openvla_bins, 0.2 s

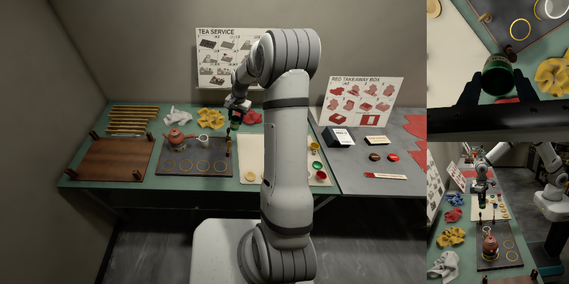R 109 -109 856, 0 63 77, -85 -41 33, 48. Base. Camera 806, 0 -63 -78

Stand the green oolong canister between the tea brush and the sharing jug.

94 131 128 128 128 128 90 128 128 128
